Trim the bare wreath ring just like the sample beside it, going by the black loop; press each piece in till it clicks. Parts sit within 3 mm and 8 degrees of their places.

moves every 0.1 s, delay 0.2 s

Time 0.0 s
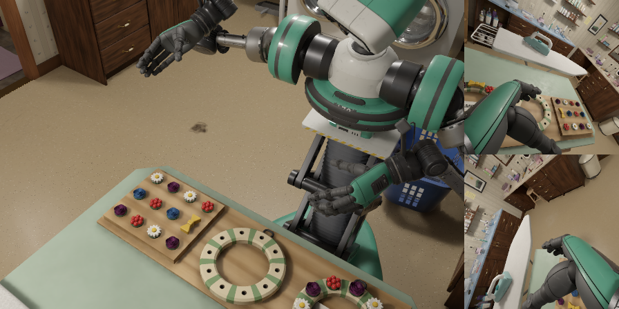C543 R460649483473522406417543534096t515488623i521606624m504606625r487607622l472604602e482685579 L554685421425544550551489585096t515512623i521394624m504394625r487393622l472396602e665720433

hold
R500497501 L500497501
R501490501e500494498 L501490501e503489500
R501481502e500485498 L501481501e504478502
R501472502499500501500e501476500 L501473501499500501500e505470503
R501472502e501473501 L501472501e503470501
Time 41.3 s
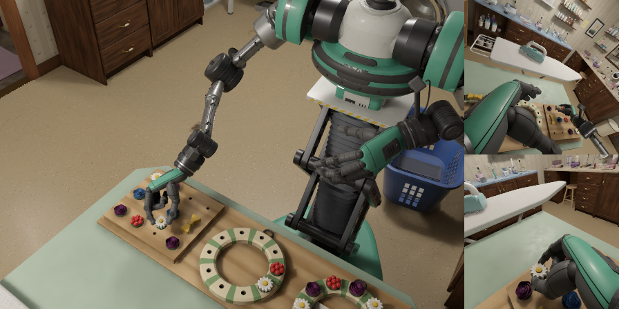C543 R461733432500573432400500500013t516526624i515566625m507544566r490541559l479541554e497699549 L554660421425544550551489585096t515512623i521394624m504394625r487393622l472396602e668690436

R553500490m500501498r500501499l500501498
R553500490500499500500
R553501490
R552501490500499500500m500501499r499502499e518511486
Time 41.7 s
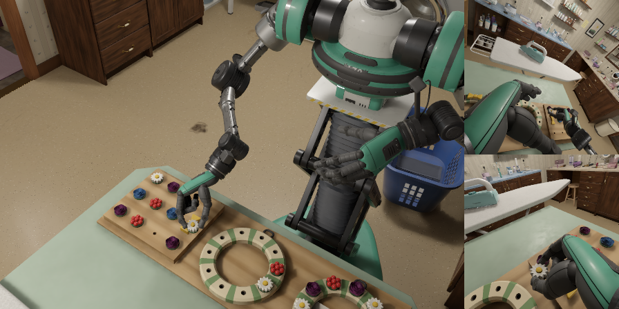C543 R479732428501573432400500499013t516526624i515566625m507544564r490541557l478541552e502704546 L554660421425544550551489585096t515512623i521394624m504394625r487393622l472396602e668690436

R552500490e518510484
R552500490500499500500e520510483
R553500490500498499500e523510483
R552500490e524508482
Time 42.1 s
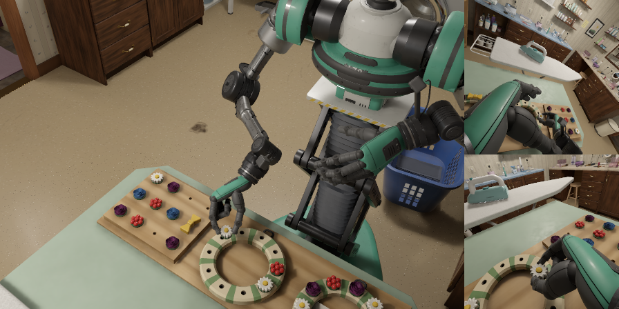C543 R500732424501573432400500498014t516526624i515566625m507545562r490543556l478542551e510708540 L554660421425544550551489585096t515512623i521394624m504394625r487393622l472396602e668690436

R549500491e523507482
R543501492
R533502494500499500500
R522504496
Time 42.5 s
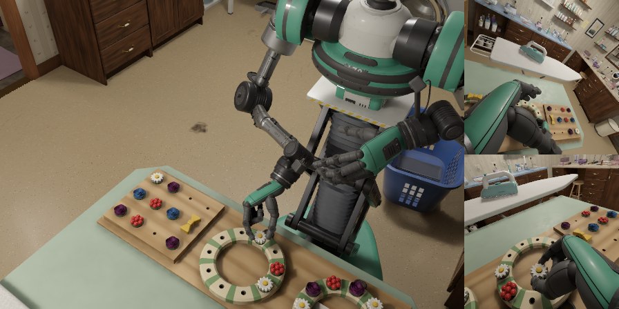C543 R523732420503573432400500496014t516526624i515566625m507545562r489543556l478542551e519712533 L555660421425544550551489585096t515512623i521394624m504394625r487393622l472396602e668690436

R512504498
R505502499
R501500500
hold
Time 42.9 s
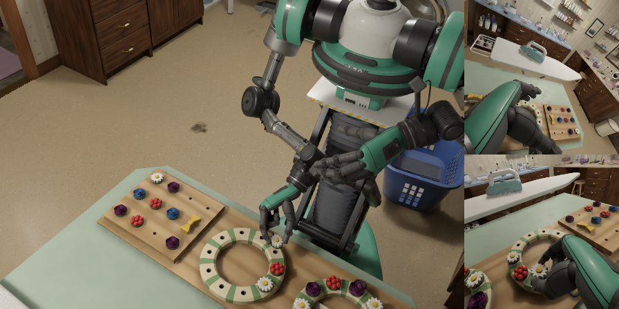C543 R531733418503573432400500496014t516526624i515566625m507545562r489543556l478542551e525714530 L555660421425544550551489585096t515512623i521394624m504394625r487393622l472396602e668690436

hold
R499504500
R498508500
R498510500
R499509500
R500508500
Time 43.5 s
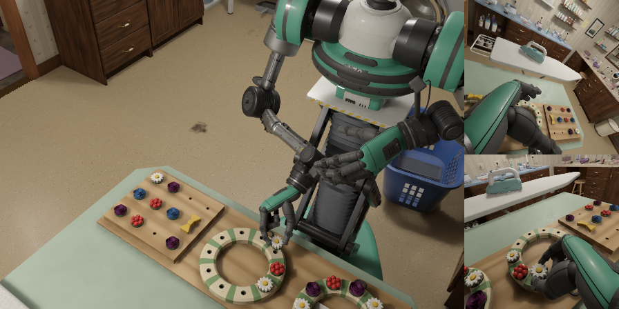C543 R531735418503573432400501496014t516526624i515566625m507545562r489543556l478542551e525714530 L555660421425544550551489585096t515512623i521394624m504394625r487393622l472396602e668690436

R501507500
R500506500
R500506500
R500505500
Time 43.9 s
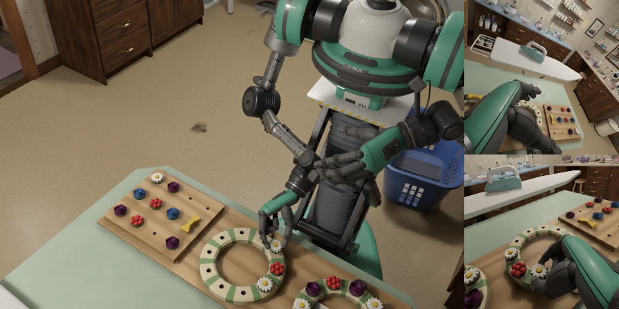C543 R531738418503573432400501496014t516526624i515566625m507545562r489543556l478542551e526714531 L554660421425544550551489585096t515512623i521394624m504394625r487393622l472396602e668690436

R500504500
R500502501
R500501501
hold
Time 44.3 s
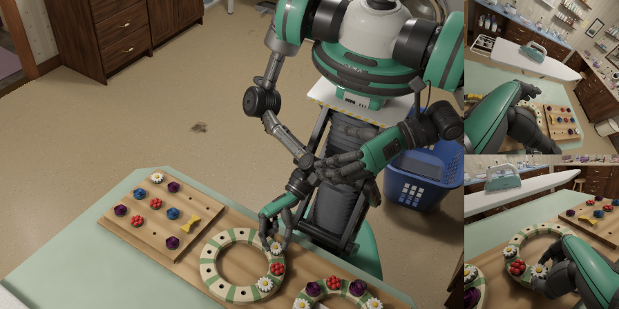C543 R531741418503573432400501496014t516526624i515566625m507545562r489543556l478542551e526714531 L554660421425544550551489585096t515512623i521394624m504394625r487393622l472396602e668690436

hold
R500500500t501522493i504479493m500500501l500500501
R500501500t502530489i505472489
R500503500i505471488e498498498
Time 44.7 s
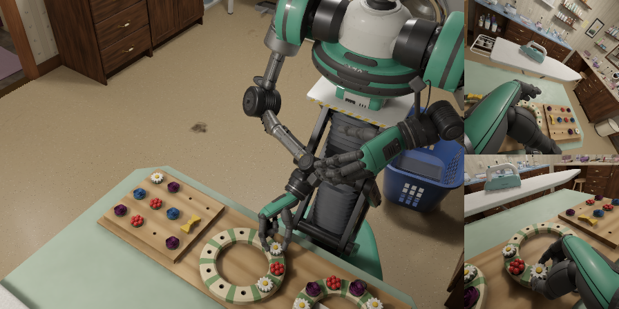C543 R531741418503573432400501496015t515525624i515567625m507545562r489543556l478542551e526714531 L554660421425544550551489585096t515512623i521394624m504394625r487393622l472396602e668690436

R500505500t503532488i505469487l501500500
R500507500t503533488
R500509501
R500511502501500500500
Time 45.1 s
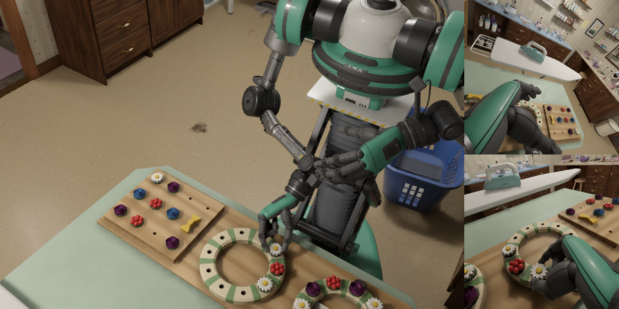C543 R531742418503573432400500496016t515525624i515567625m507545563r489543556l478542551e526714531 L555660421425544550551489585096t515512623i521394624m504394625r487393622l472396602e668690436

R500512501
R500512501
hold
hold
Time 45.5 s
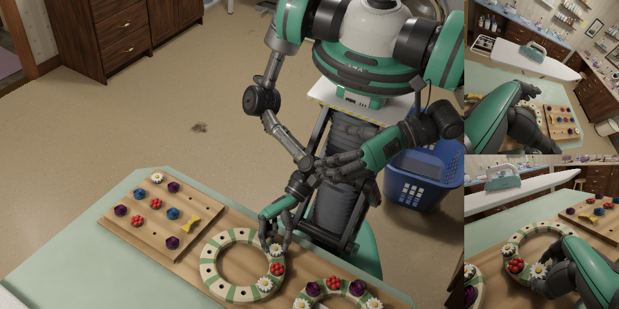C543 R531743418503572431400500496017t517524625i515567625m507545563r489543556l478542551e526714532 L555660422425544550551489585096t515512623i521394624m504394625r487393622l472396602e668690436

R500510501t500518495i503484495
R500508500t499500500i500500501
R500506500t499499500i500501500
R500502500t498499500i499501500
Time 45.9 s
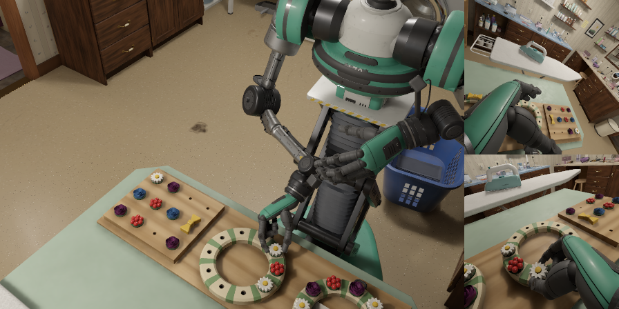C543 R531743418503572431400500496017t518524625i515567625m507545563r489543556l478542551e526714532 L555660422425544550551489585096t515512623i521394624m504394625r487393622l472396602e668690436

R500497500t499499500i500501500
R501495500t500498500i500502500
R501491500t499492500i500509500m500499504r500498503l501498502
R499487501i500510500m500500506r500499503l500499503
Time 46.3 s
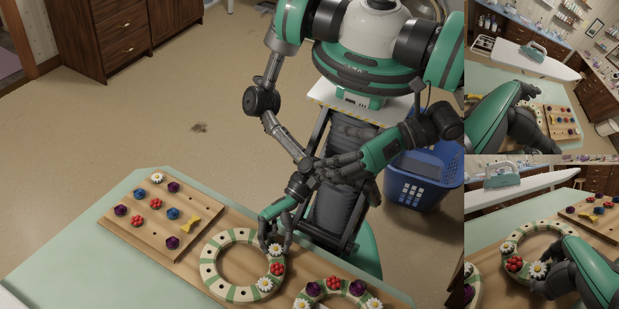C543 R531744418503573432400500496021t518521625i515569625m507545563r489543556l478542551e526714532 L554660421425544550551489585096t515512623i521394624m504394625r487393622l472396602e668690436

R494482505500501500500t498494499m500500506r500498507l501498506
R487478510t498498499i500503500m499500506r500500504l500500504e488498506
R476483520500502500500m499499505l500500502e481497517
R465491529500502500500t499501500r500500502l500500502e476496529
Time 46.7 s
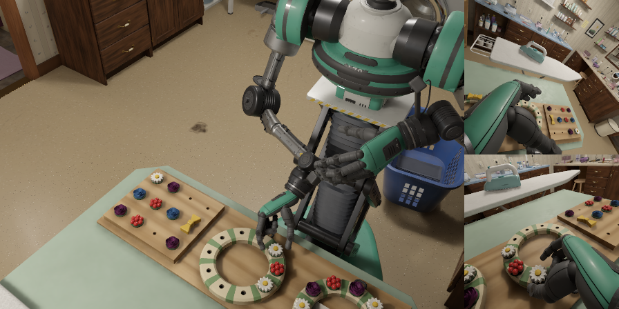C543 R530739419503573432400500496033t517514625i515579625m507545569r490542560l478540554e525714532 L555660421425544550551489585096t515512623i521394624m504394625r487393622l472396602e668690436

R459498534500503500500m500499502e476494537
R458499535r500500502e476491538
R458499534500502500500r500500502l501500501e477488538
R458500534500503500500e477486538
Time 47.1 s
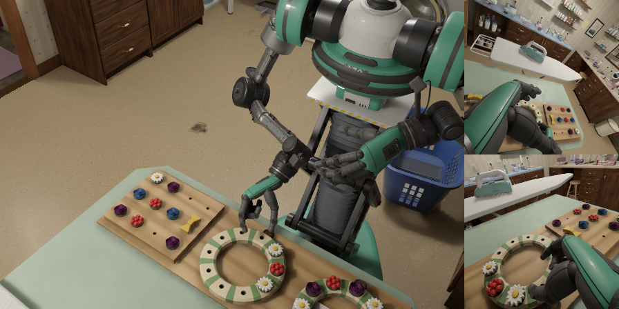C543 R520734428502573432400501498033t515514624i515579625m506544573r490541563l478540557e517712542 L555660421425544550551489585096t515512623i521394624m504394625r487393622l472396602e668690436

R458500534r500499501l501500501e478482537
R459500534500503501500r500499501l500499501e479479537
R459499534
R459499535500503500500
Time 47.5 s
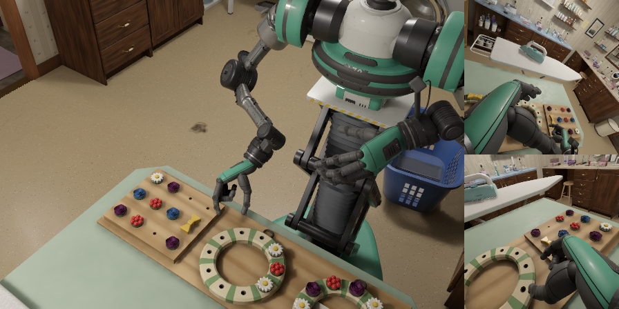C543 R501735443499573432400501502032t515514624i515579625m506543574r490541565l479540559e508707558 L555660421425544550551489585096t515512623i521394624m504394625r487393622l472396602e668690436

R458500535
R458500534500503500500e481465531
R458500534500503500500
R459499534500503500500
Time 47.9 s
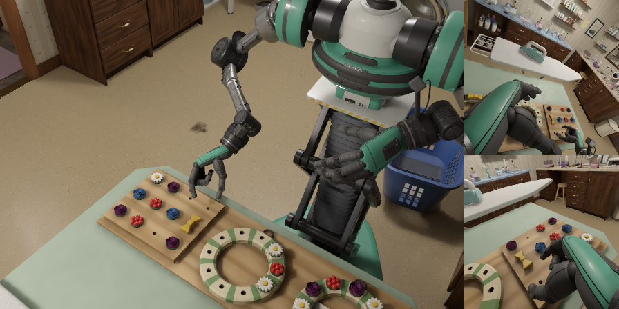C543 R485734457497573432400500505032t515514624i515579625m506543574r490540566l478539560e500696573 L554660421425544550551489585096t515512623i521394624m504394625r487393622l472396602e668690436

R464501530501502500500
R470503525501502500500e489468514
R479506517e493480507
R488508510e498492504
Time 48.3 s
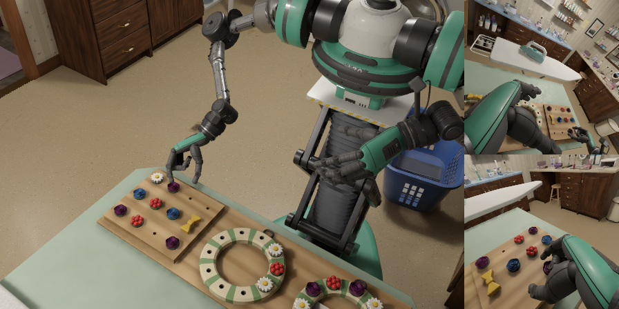C543 R469735471495573432400501509032t515514624i515579625m506543574r490540566l478539560e494680584 L554660421425544550551489585096t515512623i521394624m504394625r487393622l472396602e668690436

R495507505500501500500e501501501
Re501501500
hold
hold
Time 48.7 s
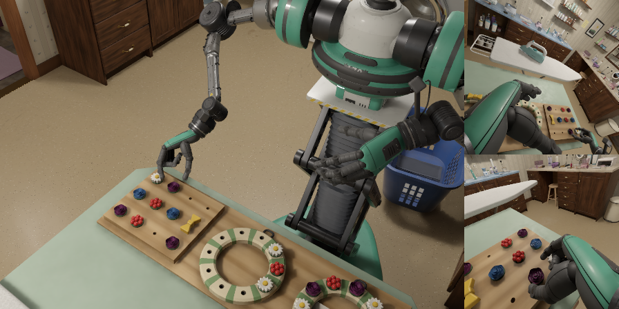C543 R463737476494573432400501510032t515514624i515579625m506543574r490540566l478539560e492675586 L554660421425544550551489585096t515512623i521394624m504394625r487393622l472396602e668690436

hold
R500508495t500505500i500495500
R500516491500500501500
R500519491i500495500
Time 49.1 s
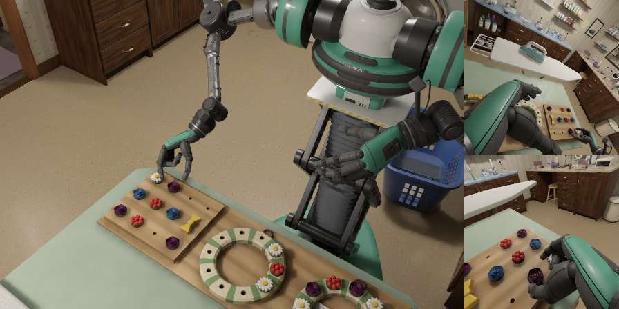C543 R463737476493573432401501510032t515514624i515579625m506543574r490540566l478539560e492675586 L554660421425544550551489585096t515512623i521394624m504394625r487393622l472396602e668690436

R500514495t500504500i500495500
R500507498t500504500i500495500
Ri500495500
R500500500t500504500i500494500
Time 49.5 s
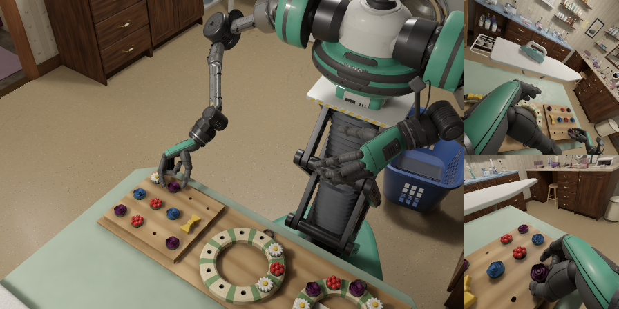C543 R462744473493573432401500510024t515519624i515574625m506543574r490540566l478539560e496683583 L554660421425544550551489585096t515512623i521394624m504394625r487393622l472396602e668690436

Rt500504500i500494500
Rt500502499i500496499
Rt500509498i501491497m500500498r500500498l501501498
Rt501515496i502485495m500500497r500500497
Rt501517496i502484496m500500497l501501497
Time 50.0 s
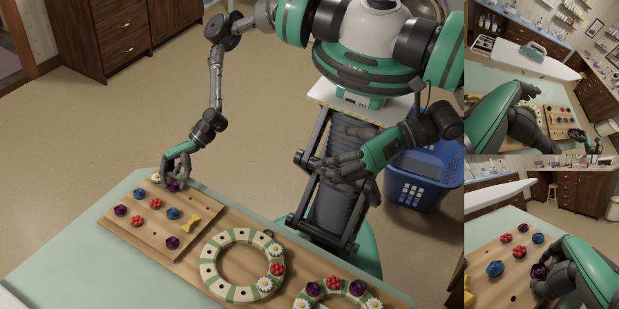C543 R462744473493573432401500510019t515522624i515569626m506543574r490540566l478539560e496684583 L554660421425544550551489585096t515512623i521394624m504394625r487393622l472396602e668690436

Rt501517496m500500497r500500497
R501495500m500500497r500500497l501500498
R501485500m500500497l500500498
R506475496500497500500m500500497r500500497l500500498e489483502
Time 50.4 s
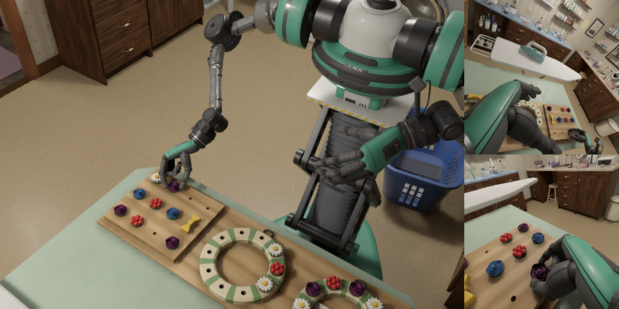C543 R462744473493573432401500510017t515523624i515568625m506543571r490540563l479540557e496684583 L554660421425544550551489585096t515512623i521394624m504394625r487393622l472396602e668690436

R515469490500493500500e488481500
R526474481500490500500m500500497r500501497l500501498e493494495
R536485472500489500500e501512489
R544497468500488499500e506525483
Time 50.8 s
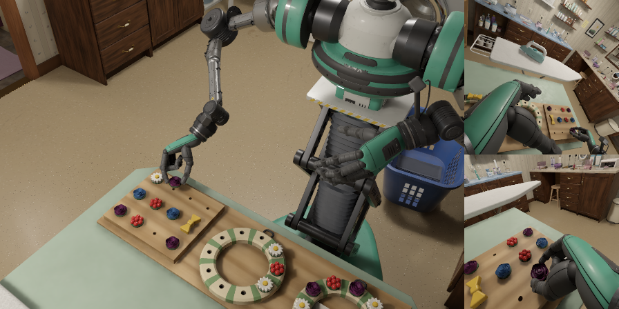C543 R465736471496574432400500506017t515524624i515568625m506543567r490540560l479540554e493679584 L554660421425544550551489585096t515512623i521394624m504394625r487393622l472396602e668690436

R546499466500488500500m500501498r500501498l500501498e508528480
R546500467500488500500
R545499467500488500500
R545500467500487500500m500501499r500501499
